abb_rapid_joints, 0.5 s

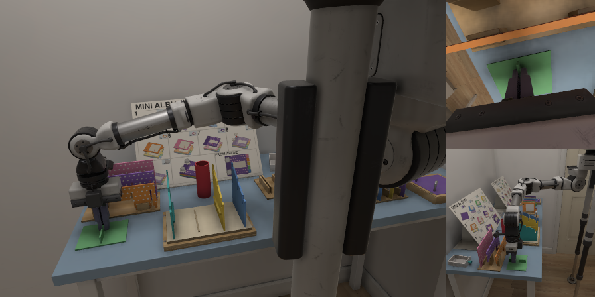R joints -26 92 -102 75 -85 78 91, 516 548 18, 0 1 -100, 17 -98 -1, 3. Torso joints 619. Base. Camera -127 257 443, 94 -4 -34, -6 -100 -5
MoveAbsJ [-26.4,92.3,-102.0,75.0,-84.7,78.3,90.7], vmax, fine, tool0;
g_MoveTo 2.7;
Set_torso [618.8];
Set_base [0.0,0.0,0.0];

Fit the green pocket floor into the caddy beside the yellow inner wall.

MoveAbsJ [-25.7,96.6,-98.8,75.8,-81.2,82.6,90.0], vmax, fine, tool0;
g_MoveTo 0.0;
